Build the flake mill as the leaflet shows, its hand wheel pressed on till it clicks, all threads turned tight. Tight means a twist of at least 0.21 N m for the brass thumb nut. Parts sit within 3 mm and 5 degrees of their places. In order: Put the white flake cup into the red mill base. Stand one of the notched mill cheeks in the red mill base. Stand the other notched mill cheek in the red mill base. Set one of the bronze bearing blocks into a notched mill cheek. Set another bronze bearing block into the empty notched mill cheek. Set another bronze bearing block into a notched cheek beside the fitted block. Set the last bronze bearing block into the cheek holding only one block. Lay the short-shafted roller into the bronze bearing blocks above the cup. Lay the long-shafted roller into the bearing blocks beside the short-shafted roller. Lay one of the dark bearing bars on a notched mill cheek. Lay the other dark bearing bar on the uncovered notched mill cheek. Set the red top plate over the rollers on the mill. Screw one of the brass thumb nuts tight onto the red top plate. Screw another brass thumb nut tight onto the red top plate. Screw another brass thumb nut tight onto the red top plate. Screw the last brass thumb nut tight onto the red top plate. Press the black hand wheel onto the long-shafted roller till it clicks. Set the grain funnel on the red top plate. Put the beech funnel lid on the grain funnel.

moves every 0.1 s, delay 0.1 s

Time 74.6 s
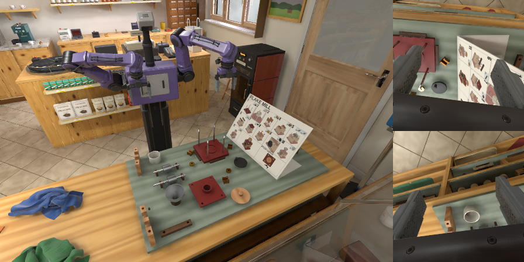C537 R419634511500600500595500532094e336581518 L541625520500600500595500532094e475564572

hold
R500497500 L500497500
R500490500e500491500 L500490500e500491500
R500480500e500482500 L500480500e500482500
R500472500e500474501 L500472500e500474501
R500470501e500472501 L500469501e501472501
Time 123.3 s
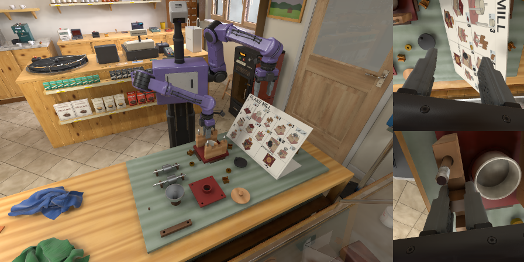C537 R514680482500600500541500409020e436594481 L580613477500600500599500513045e523551538

R500498500 L458523492505536501500e502494514
R499487500 L455525492505541501500e510492516
R499472500 L456524493505544502500e509494511
R496455499 L457523493505544503500
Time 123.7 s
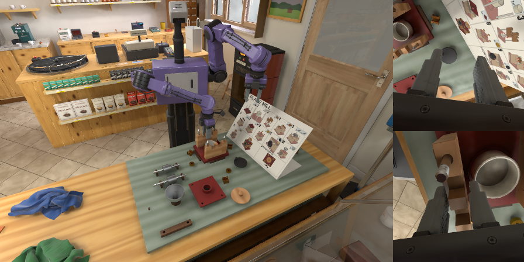C537 R514679482500600500541500409030e436594481 L567620475501600506596501474043e523550541

R490444497 L458522493505544503500
R476444491 L459522493506543504500
R461451485 L460522494506543505500e511501495
R449463480 L462521494506543506500e518501493
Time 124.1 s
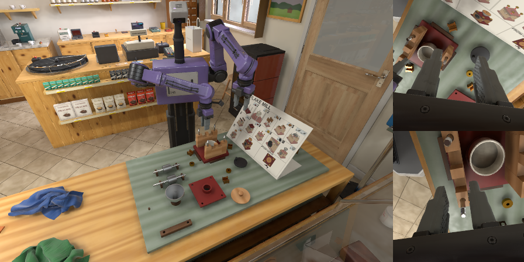C537 R509662481500600500541500409030e430585482 L553628473502599512572507431043e525549542

R441472477 L463521493506543506500e518502491
R438478476 L463520493505543507500
R436480475 L464520494505543507500
R436481475 L464520494506542508500
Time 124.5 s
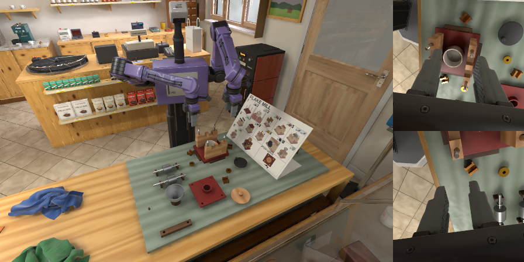C537 R491652473501600500541500409030e412579484 L541635471502598518530516406043e530550539

R436481475 L464519494506542508500
R436481475 L464519494506542509500
R436482475 L465520494506542510500e506512478
R436482475 L465520495506542511500
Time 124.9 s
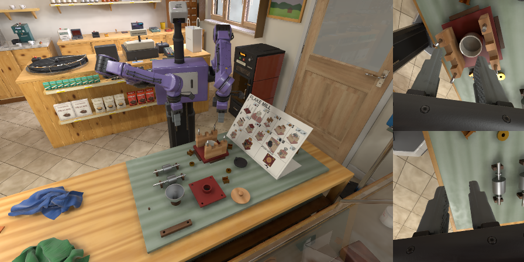C537 R470645465501600500541500409030e392578488 L529641469503597523481524405043e533553533

R436481475 L465520495507542511500
R435481475 L465519495506542512500
R435481475 L464520494506541512500
R436481475 L464520494506541513500
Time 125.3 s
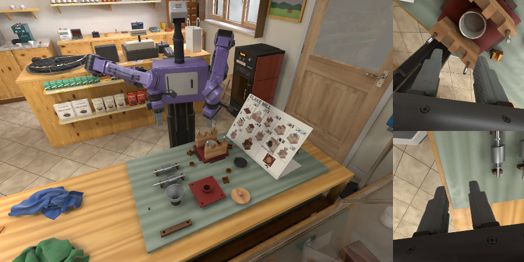C537 R449639457501600500541500409030e377579496 L517647467504596529436525427043e535558525

R436481475 L464521494507541513500
R436481474 L463521494507541514500
R435481474 L463521493507541515500
R436481474 L462522493507540516500e491532473
